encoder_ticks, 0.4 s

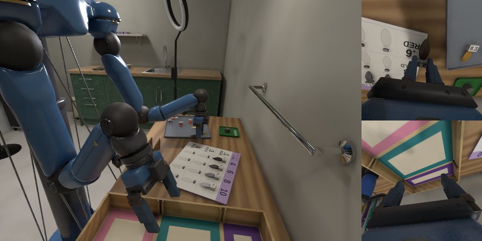R joints 14 5 137 0 -114 0, 462 -316 189, 44 -12 -89, 26 97 0, 94. L joints 10 16 100 0 -114 -23, 517 291 67, 3 1 -100, 23 97 2, 25. Torso joints 638. Base. Camera 539 -616 540, -13 91 -39, 99 15 2
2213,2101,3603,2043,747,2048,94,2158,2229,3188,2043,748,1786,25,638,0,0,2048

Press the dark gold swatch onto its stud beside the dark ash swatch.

2213,2100,3604,2044,747,2048,94,2022,2298,3071,2045,774,1900,12,638,0,0,2048
